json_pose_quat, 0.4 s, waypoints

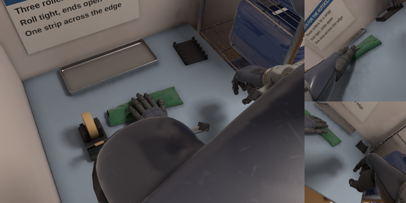R 356 -208 937, 9 1 -100, 99 8 9, 12, tips 15 28 124, 15 66 125, 6 44 74, -10 41 66, -21 39 59. L 455 38 824, 39 1 -92, -92 1 -39, 30, tips 56 -103 74, 27 -143 97, 5 -153 102, -18 -145 97, -40 -122 87. Base. Camera -54 265 1643, 57 -25 -78, -44 -90 -3
{"right": {"position": [0.356, -0.208, 0.937], "rotation": [0.030, 0.679, 0.733, 0.034], "gripper": 0.012, "thumb": [0.015, 0.028, 0.124], "index": [0.015, 0.066, 0.125], "middle": [0.006, 0.044, 0.074], "ring": [-0.010, 0.041, 0.066], "little": [-0.021, 0.039, 0.059]}, "left": {"position": [0.455, 0.038, 0.824], "rotation": [0.142, -0.690, 0.696, -0.137], "gripper": 0.030, "thumb": [0.056, -0.103, 0.074], "index": [0.027, -0.143, 0.097], "middle": [0.005, -0.153, 0.102], "ring": [-0.018, -0.145, 0.097], "little": [-0.040, -0.122, 0.087]}, "base": [0.000, 0.000, 0.000]}

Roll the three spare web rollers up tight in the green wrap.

{"right": {"gripper": 0.013, "ring": [-0.010, 0.041, 0.065]}, "left": {"position": [0.431, 0.038, 0.813], "rotation": [0.143, -0.690, 0.696, -0.138], "middle": [0.005, -0.154, 0.102], "ring": [-0.018, -0.144, 0.098], "little": [-0.040, -0.123, 0.084]}}
